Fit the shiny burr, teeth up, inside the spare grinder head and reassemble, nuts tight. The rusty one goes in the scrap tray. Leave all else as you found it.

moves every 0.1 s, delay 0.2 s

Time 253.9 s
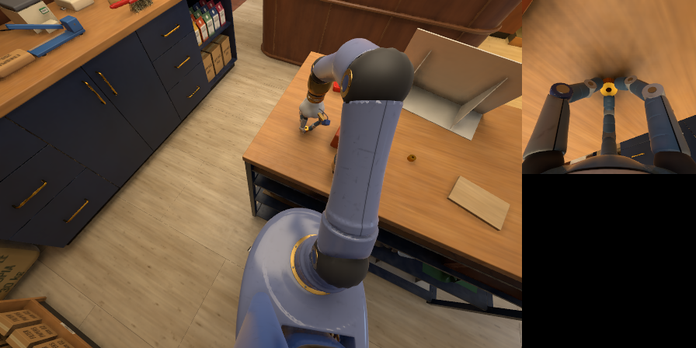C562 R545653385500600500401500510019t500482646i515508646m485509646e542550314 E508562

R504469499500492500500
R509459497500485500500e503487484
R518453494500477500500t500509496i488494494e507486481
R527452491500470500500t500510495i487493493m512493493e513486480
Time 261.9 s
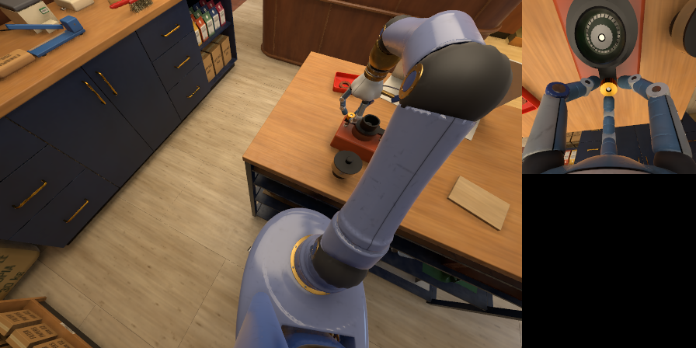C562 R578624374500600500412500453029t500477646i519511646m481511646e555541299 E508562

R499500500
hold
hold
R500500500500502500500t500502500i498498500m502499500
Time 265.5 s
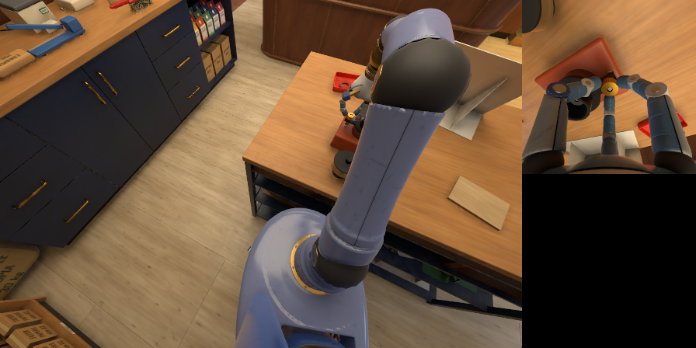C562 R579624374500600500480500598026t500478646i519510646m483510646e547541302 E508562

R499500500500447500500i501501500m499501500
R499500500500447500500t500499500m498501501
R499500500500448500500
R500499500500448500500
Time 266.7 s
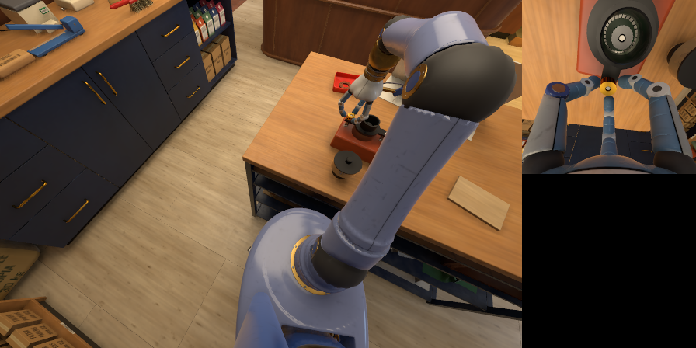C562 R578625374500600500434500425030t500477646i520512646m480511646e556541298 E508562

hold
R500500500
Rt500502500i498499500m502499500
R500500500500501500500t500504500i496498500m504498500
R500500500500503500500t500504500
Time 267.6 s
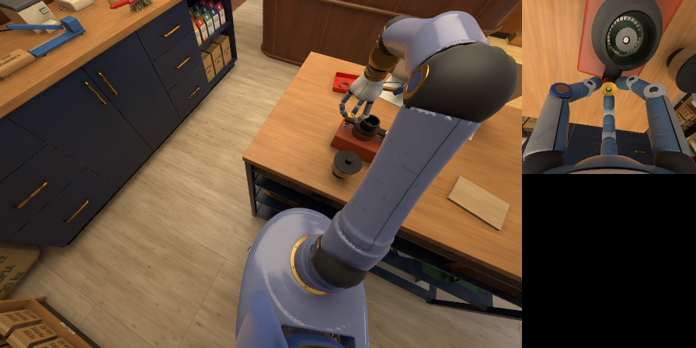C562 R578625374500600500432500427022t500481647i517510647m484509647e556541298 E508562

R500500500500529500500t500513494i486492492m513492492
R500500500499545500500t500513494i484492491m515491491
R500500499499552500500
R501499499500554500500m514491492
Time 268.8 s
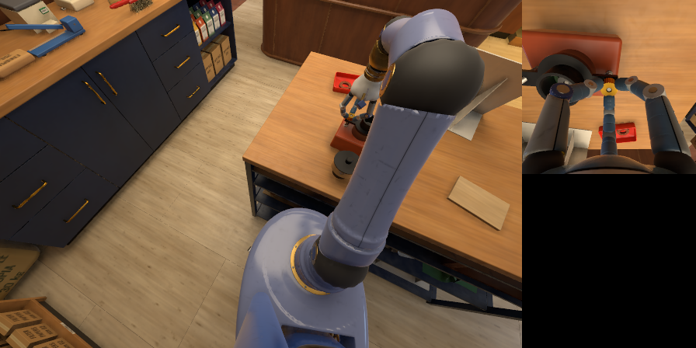C562 R579625374500600500455500589019t500483646i515509646m485509646e549541301 E508562

R501499499500554500500
R501499500500550500500
R501499500500532500500
R501499500500512500500
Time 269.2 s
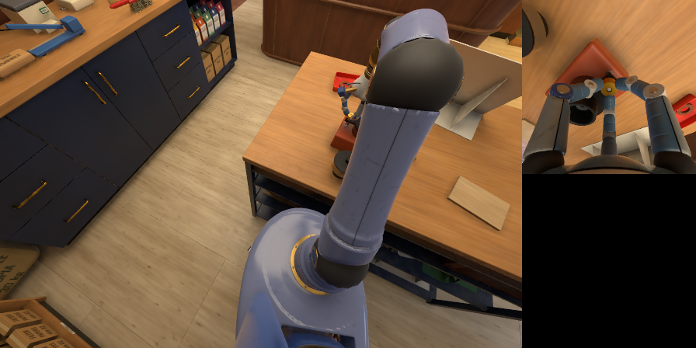C562 R579625374500600500541500591019t500483646i515509646m486509646e544542303 E508562

hold
hold
R501499500500497500500t500509496i488493494m510492494
R501499499500493500500t500503499i496498498m504497498
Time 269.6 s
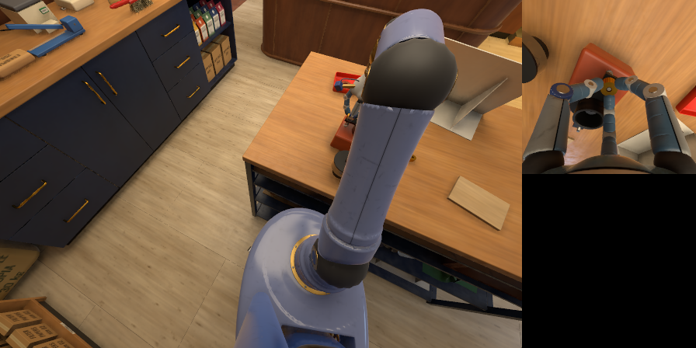C562 R579625374500600500550500586019t500482646i516509646m486509646e544542303 E508562

R500499499500486500500t500499500i501500500m500501500
R500499499500477500500t500499500i501500500m499501500
R500499500500464500500t500498500i502500500m499501500
R500500500500453500500t500498500i502500500m498501500
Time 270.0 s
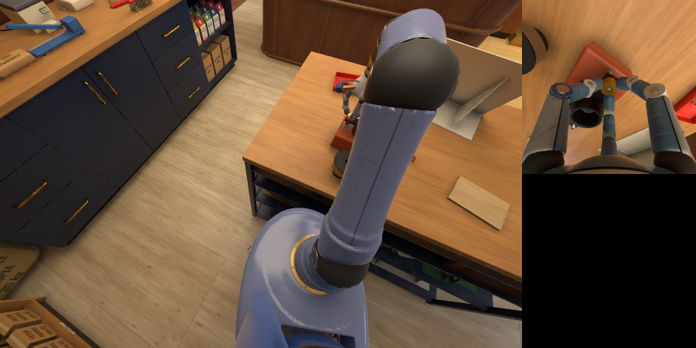C562 R579625374500600500532500595022t500481646i517511646m484509646e545542303 E508562

R500500500500449500500t500498500m498502500
R499500500500448500500i501500499
R499500500501447500500m498501500
R500500500501447501500t500499500i501500500
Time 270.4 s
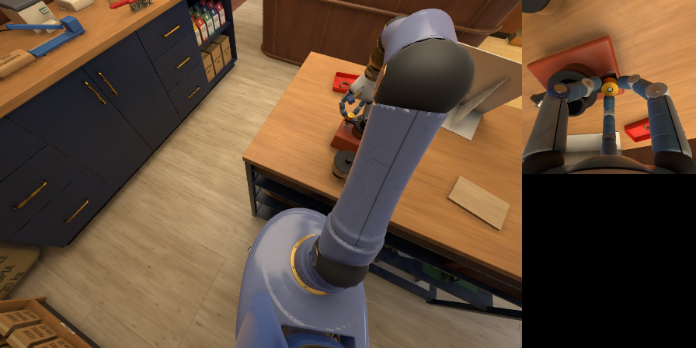C562 R579625374500600500461500592027t500479646i519511646m482511646e548541302 E508562

R500499500500448500500i501501501m498500500
R499500500500448500500t500499500
R499500500500447500500
R500500500500447500500
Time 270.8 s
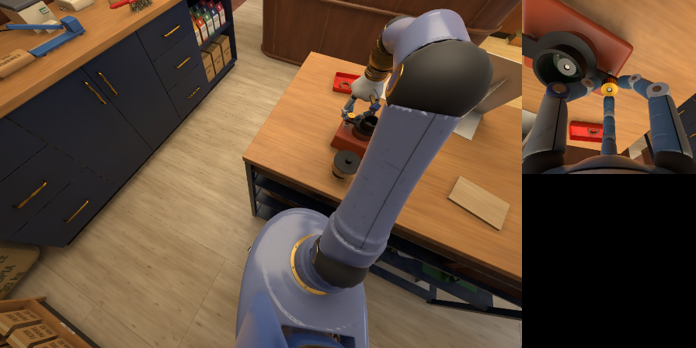C562 R579624374500600500412500547029t500478646i520511646m481511646e551541300 E508562

R500500500500448500500t500499500
R500500500501448500500
R500500500501448500500e504499498
R499499499500451500500
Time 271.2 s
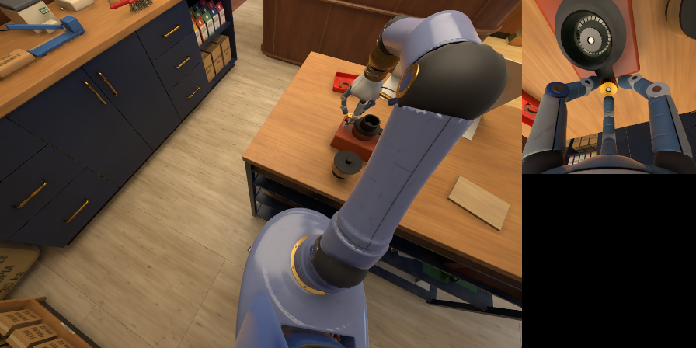C562 R578625374500600500408500462030t500477646i520512647m480511646e555541299 E508562

R499500500500469500500
R500500500500489500500
hold
hold
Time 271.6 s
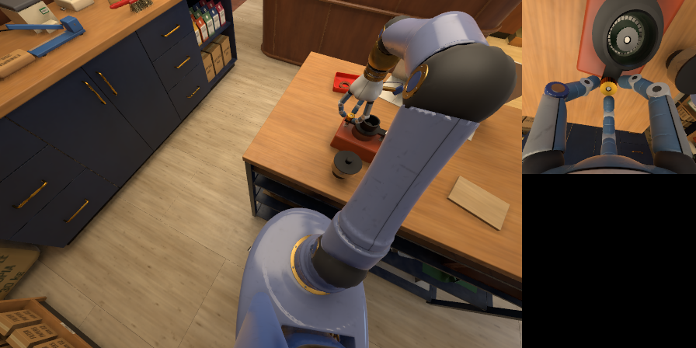C562 R578625374500600500435500424030t500477646i520512647m480511646e556541299 E508562

R500500500500502500500t500504500i496497500m504498500
R501500500500503500500
R501500500500503500500i495497500
R500500500500504500500t500499500i495497500m504498500
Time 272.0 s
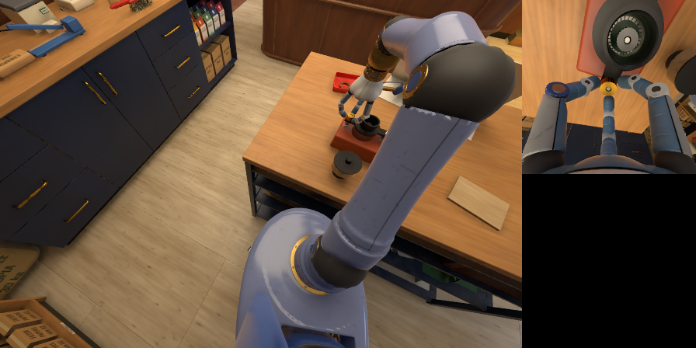C562 R578625374500600500434500425027t500479646i519511647m481510646e556541299 E508562

R500500500500507500500t500502499i497498498m503499499
R500500500500513500500t500506497i492496495m507496496
R500500500500529500500t500511496i487493492m512493493
R500499500500545500500t500508497i488494494m510493494
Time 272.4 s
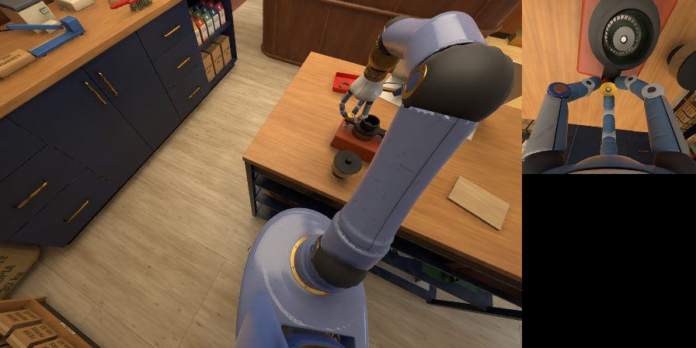C562 R578625374500600500427500431022t500480646i516508647m484509647e556541299 E508562

R500499500500552500500t500508497m510493494
R501499500500554500500t500509496i486494493m512492493
R501499499500554500500t500510495i485493492m513491492
R501499499499555500500t500511495i484493492m514491492
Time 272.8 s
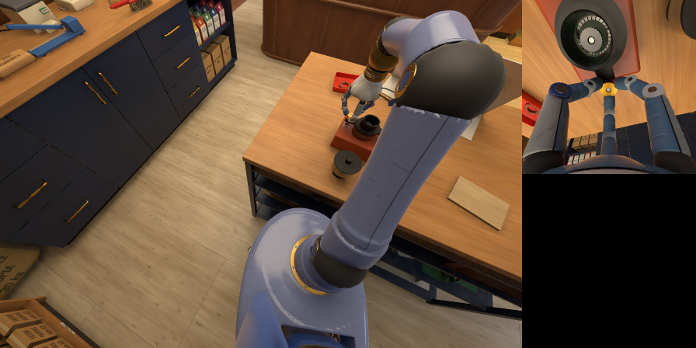C562 R578625374500600500401500490020t500482646i516508646m485509646e554541299 E508562

R500499499499554500500m514490492
R500499500500554500500
R500499499500554500500
R501499499499554500500
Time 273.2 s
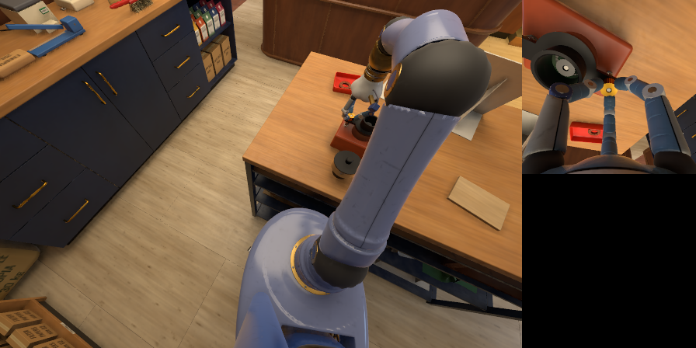C562 R578625374500600500424500565019t500482645i515508646m485509646e551541300 E508562

R501499500499555500500
R501499499500554500500
R501499499500554500500
R501499500500550500500e489502504
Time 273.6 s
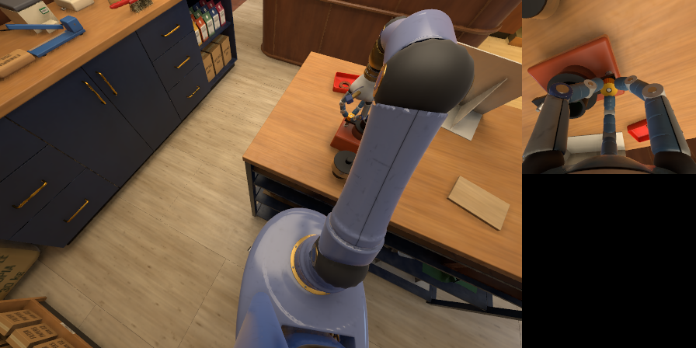C562 R579625374500600500494500600019t500482645i515508646m486509646e548541302 E508562

R501499500500532500500
hold
Rt500508497i485495493m511492494
Rt500510496i484494492m512491493
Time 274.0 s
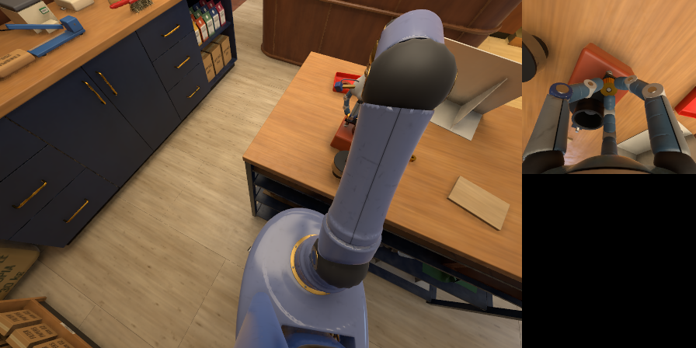C562 R579625374500600500550500586019t500482645i516508646m486509645e544542303 E508562

Rt500508497i487495494m510493495
R500499499500497500500t500503498i495498498m504497498
R500499499500493500500t500499500i501500500m499500500
R500499500500486500500i501500500m499501500
R500499500500477500500t500498500i501500500m499501500
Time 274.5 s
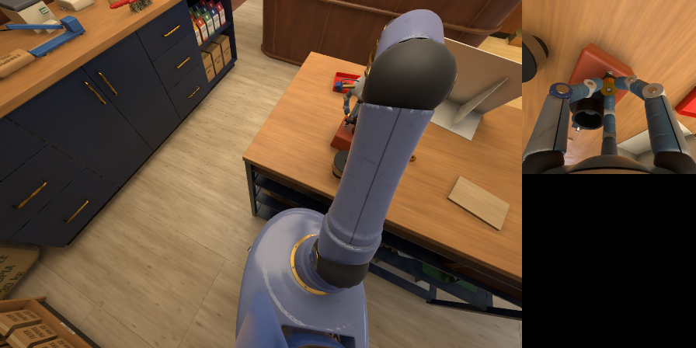C562 R579625374500600500548500588020t500482646i516509647m485510646e544542303 E508562

R500499500500465500500t500498499i502501499m499501499
R500500500500454500500t500498499
R500500499501448500500t500499500
R499500500501447500500i502501500m498501500
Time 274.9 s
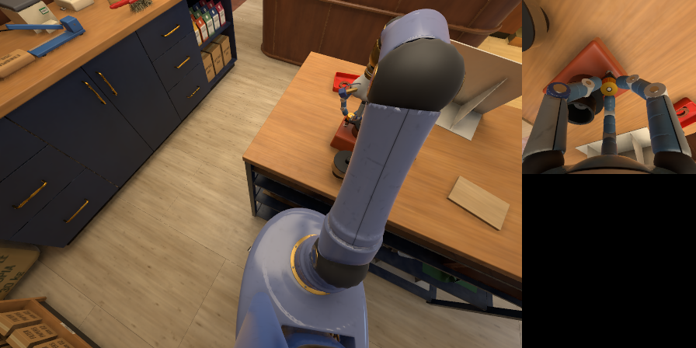C562 R579625374500600500509500600025t500479645i518510646m484511646e546542303 E508562

R499499500500447500500m498501501
R500500500500448500500t500499501m498501501
R500500500500447500500i501501501m498500501
R500500499500447500500t500499501
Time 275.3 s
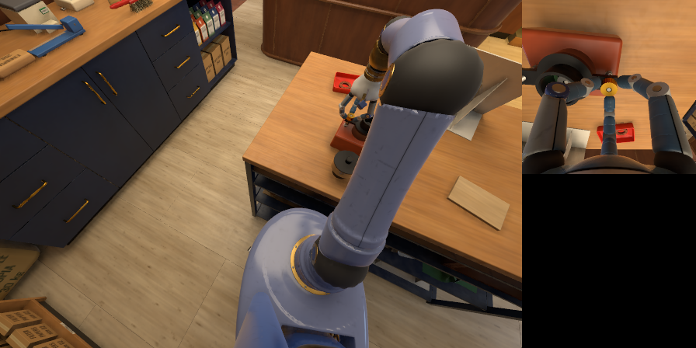C562 R579625374500600500436500577028t500478646i520511646m482511646e549541301 E508562

R500500500500447500500
R500500500501448500500t500499500
R499500500501448500500t500499500m499501500
R500500499500448500500
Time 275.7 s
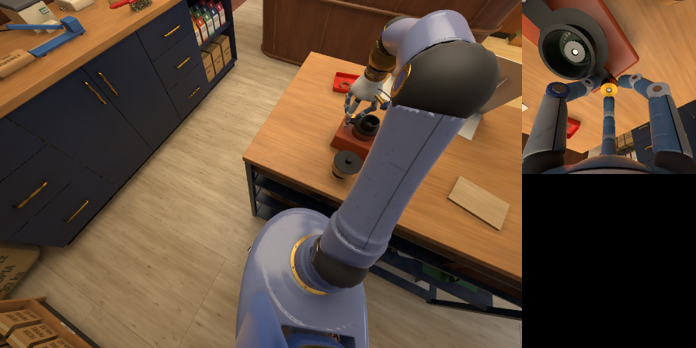C562 R579625374500600500400500509030t500477647i521512647m481511646e553541300 E508562

R500500500500448500500
R499499500500452500500e503500498
R500499500500469500500
hold
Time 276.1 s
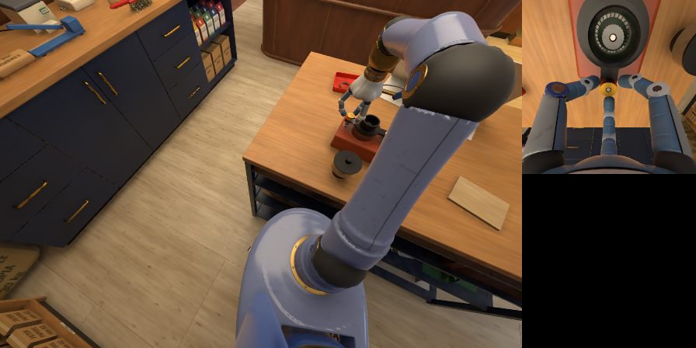C562 R578625374500600500422500437031t500477647i521512647m480512646e556541299 E508562

hold
R500500500501500500500
hold
hold
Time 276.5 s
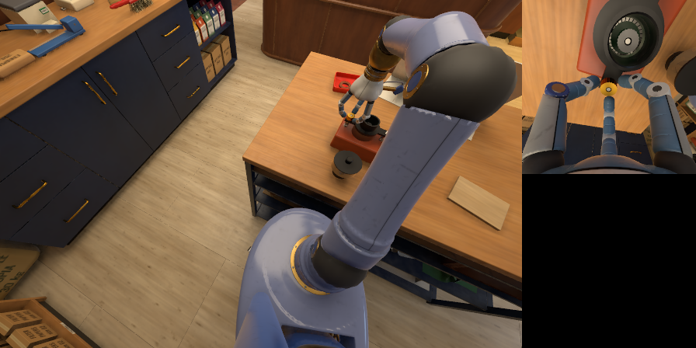C562 R578625374500600500435500424031t500476647i521512647m480512646e556541299 E508562

R500500500500502500500t500503500i497499500m502499500
R500500500500503500500t500505500i495498500m504497500
R500500500500504500500t500505500i495497500
R500500500500504500500t500505500i495497500m504497500
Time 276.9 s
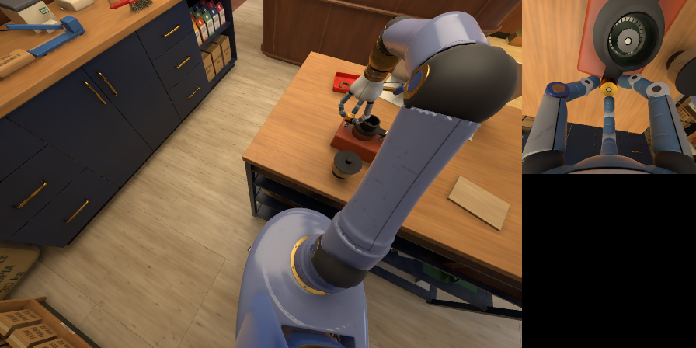C562 R578625374500600500434500425029t500478647i520511647m480512646e556541298 E508562

R500500500499507500500t500500499i496497500m504498500
R500500499499513500500t500503499i495498498m503498499
R500500499500529500500t500508496i489494494m509495495
R500500500500545500500t500514494i484492490m514491491
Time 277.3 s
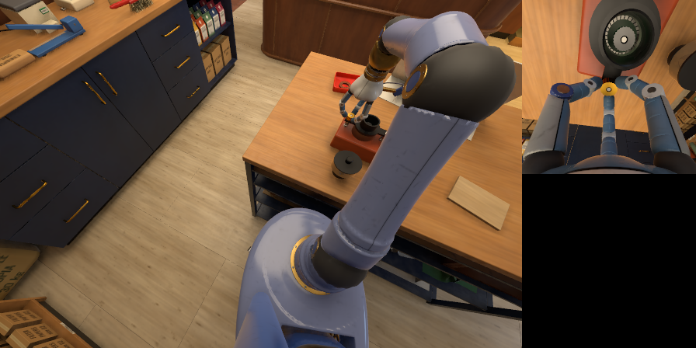C562 R578625374500600500425500434022t500480647i517509648m484510647e556541299 E508562

R500500500500552500500i485493492
R500499500500553500500t500513494i484493491m514490491
R500499500500554500500
R501499500499554500500
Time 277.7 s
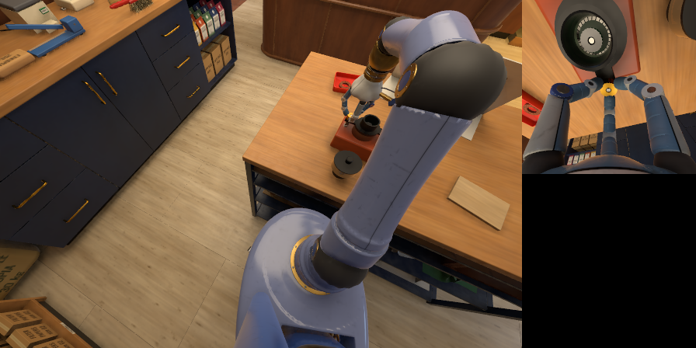C562 R579625374500600500401500490019t500482646i515508646m485510646e554541299 E508562

R501499500499555500500
R500499499500554500500
R500499499500554500500m513488492
R500499500500554500500
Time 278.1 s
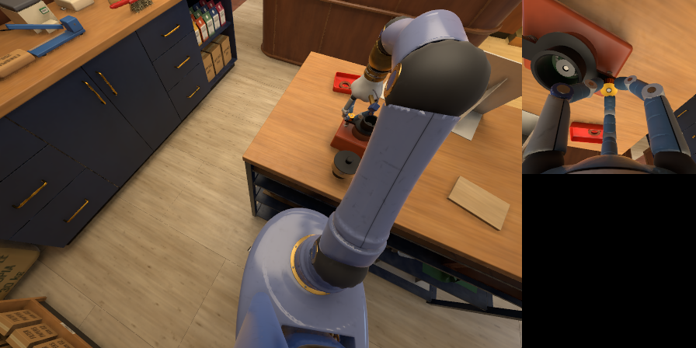C562 R579625374500600500424500565019t500482646i515508646m485510646e551541301 E508562

R500499500500555500500
R501499499500554500500
R501499500500554500500e489502505
R501499500500551500500
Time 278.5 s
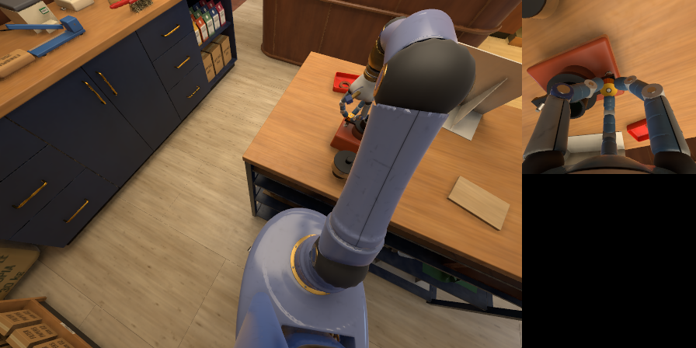C562 R578625374500600500494500600019t500483646i515508646m485510646e547541302 E508562

R501499500500532500500
hold
hold
R500499499
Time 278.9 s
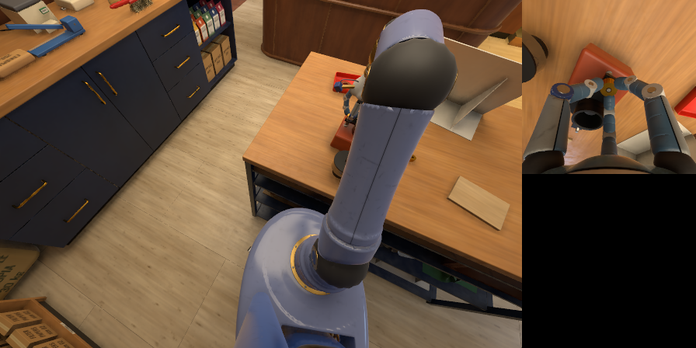C562 R579625374500600500550500587019t500482646i515508646m485509646e544542303 E508562

Ri483494491m513488491
Rt500509496i487495494m510491494
R500499499500497500500t500503499i496498498m503497498
R501499499500494500500t500499500i501500500m499500500
R501499500500486500500t500499500i501500500m499500500
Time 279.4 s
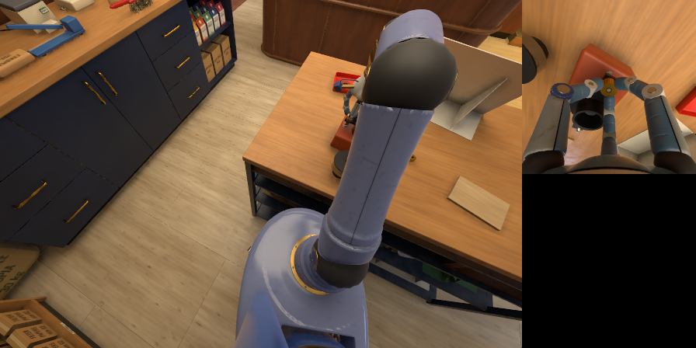C562 R579625374500600500549500587020t500482646i515509646m485510646e544542303 E508562

R500499500500477500500t500498500i501500500m499501500
R500499500500464500500t500498500i502500500m498501500
R500500500500453500500i501500499
R500500500500449500500m499501500
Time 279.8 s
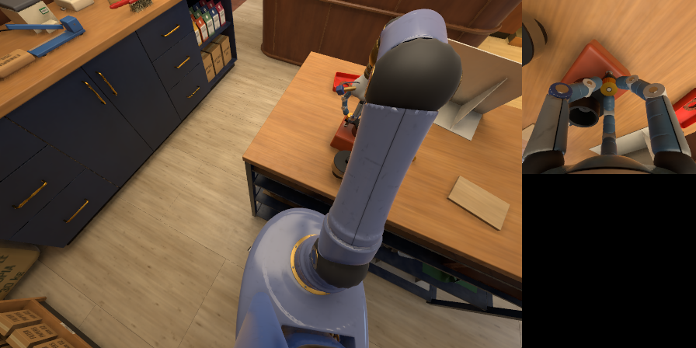C562 R579625374500600500525500597024t500480647i517510647m483510646e545542303 E508562

R499500500500448500500i501501500
R500499499500448500500
R500500499500447500500t500499500m499500500
R500500500500448500500i501501500
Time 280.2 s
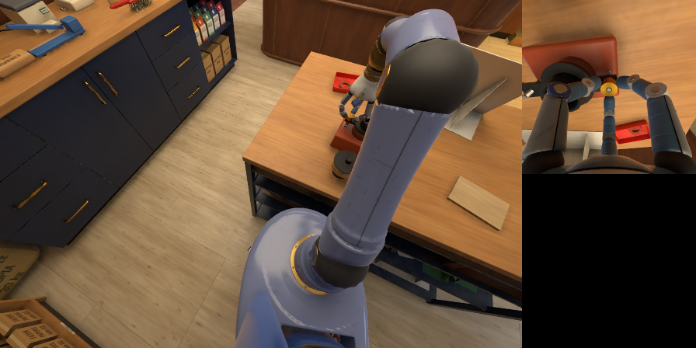C562 R579625374500600500444500583027t500479647i519510646m482511646e549541301 E508562

R499500500500448500500
R500500500500448500500
R500500500500448501500t500499500
R500500500500447501500
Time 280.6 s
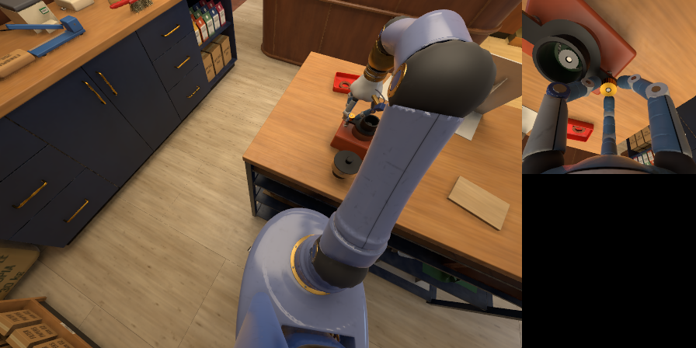C562 R578625374500600500402500519028t500478646i519511647m481511646e553541300 E508562

R500500500501448500500
R500500500501448500500e504499497
R500499499501451500500
R500500500500469500500
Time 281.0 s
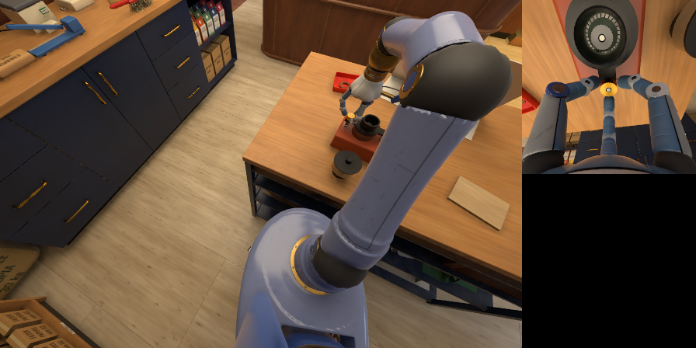C562 R578625374500600500412500453029t500477646i520511647m481511646e555541299 E508562

R500500500500489500500
hold
hold
R500500500500502500500t500502500i498499500m502499500
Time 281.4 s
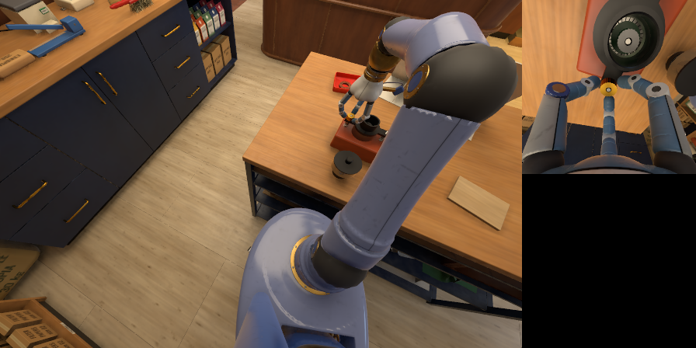C562 R578625374500600500435500424029t500477646i520511647m481511646e557541299 E508562

R500500500500503500500t500505500i496498500m504498500
R500500500500503500500
R500500500500504500500t500505500i496498500m504498500
R500500500500507500500t500502499i498499499m502499499
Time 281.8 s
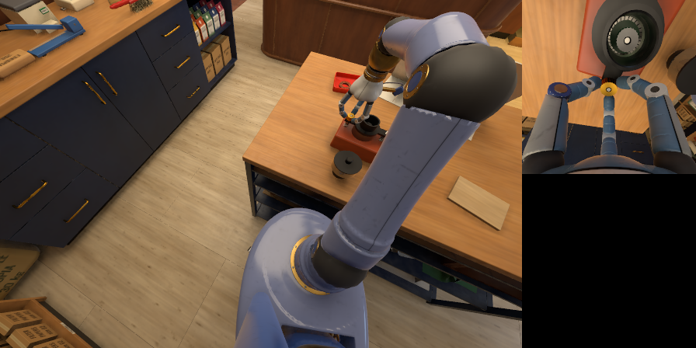C562 R578625374500600500433500426024t500480647i517510647m483510646e557541299 E508562

R500500500500513500500t500507497i491495496m507495496
R500500499500529500500t500511494i485492491m513491492
R500499499500545500500t500513494i483491491m514491492
R500499500499553500500i485491491
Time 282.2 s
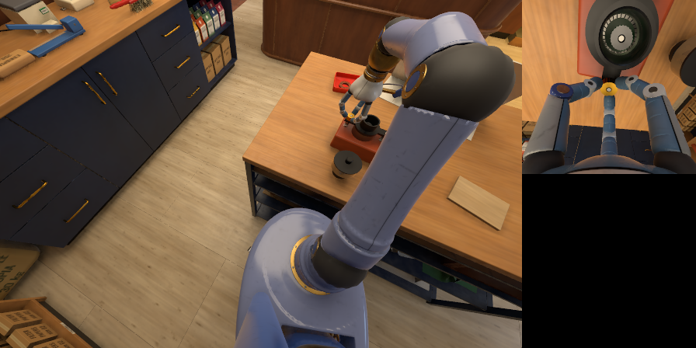C562 R578625374500600500417500444020t500482646i516509646m485509646e555541299 E508562

R500499500499554500500i486492492
R500499500500554500500
R500499499500555500500
R500499499500555500500
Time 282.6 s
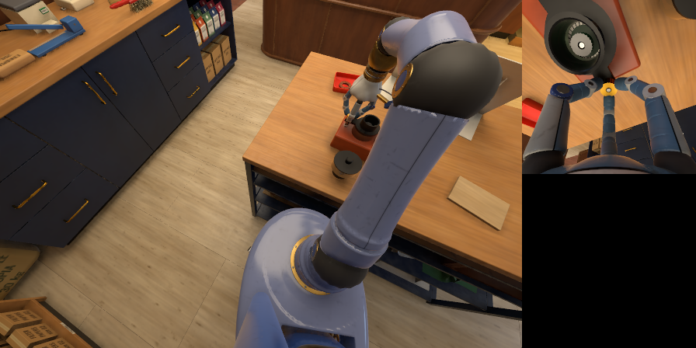C562 R578625374500600500402500519019t500482646i515509646m485509646e552541300 E508562

R500499499499554500500
R500499499499554500500
R500499500500554500500
R500499500500554500500
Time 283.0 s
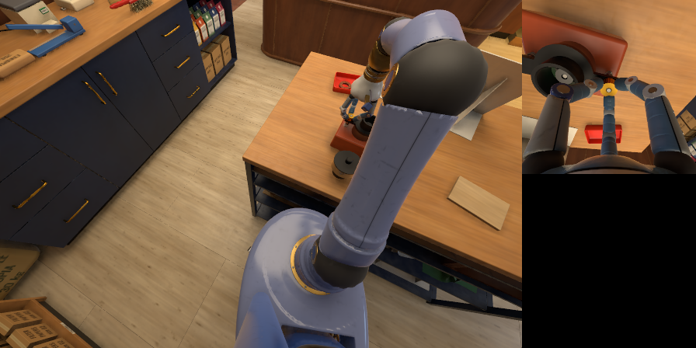C562 R578625374500600500438500579019t500482646i515509646m485509646e550541301 E508562

R500499500500555500500e489502504
R500499500500554500500
R500499500500550500500
R500499500500532500500
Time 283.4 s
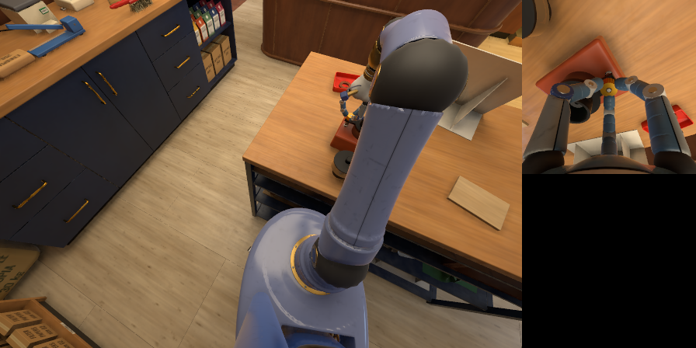C562 R579625374500600500523500597019t500482646i515509646m485509646e545542303 E508562

R500499500500512500500
hold
hold
R500498500500497500500t500509496i489493494m511493494
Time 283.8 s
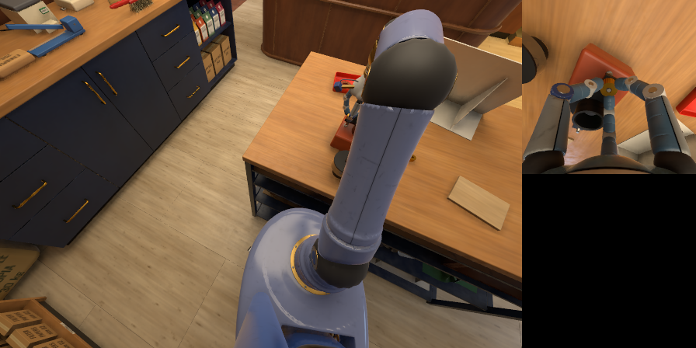C562 R579625374500600500550500586019t500482646i515509646m485509646e544542303 E508562

R500499500500494500500t500503498i496497498m504498498
R500499500500487500500t500499500i501500500m500501500
R500499499500477500500t500499500i501501500m499501500
R500499499500464500500t500498500i502501500m499501500
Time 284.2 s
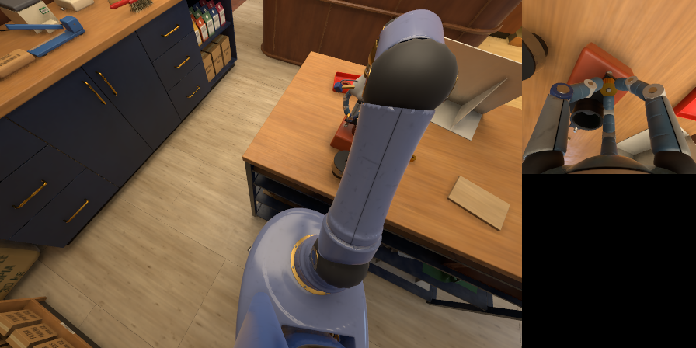C562 R579625374500600500541500591021t500481646i515510646m484509646e544542303 E508562

R500499500501454501500t500498500i502501500m498502500
R500500500500449501500t500498500
R500500500500447500500
R499500500500448500500t500499500i501500500
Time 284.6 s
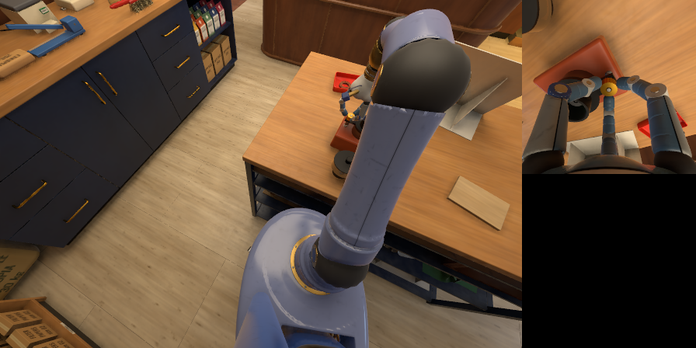C562 R579625374500600500489500599025t500479646i518511646m482510646e547541302 E508562

R499499500501448500500t500499500i501500500m499500500
R500500500501447500500i502500500
R500500499500447500500t500499500m499500500
R500500500500448500500
